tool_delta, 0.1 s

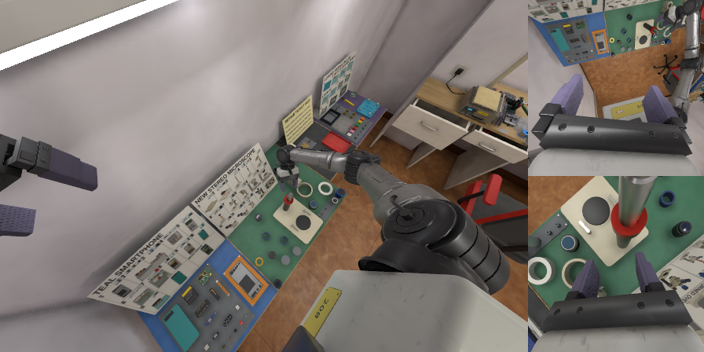R 125 815 358, 12 77 -63, -95 -9 -29, 57. L -277 218 78, 27 96 5, 82 -26 50, 94. Base. Camera 971, 0 89 46, 100 0 0

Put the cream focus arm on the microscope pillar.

R473465496509472476503 L500500500
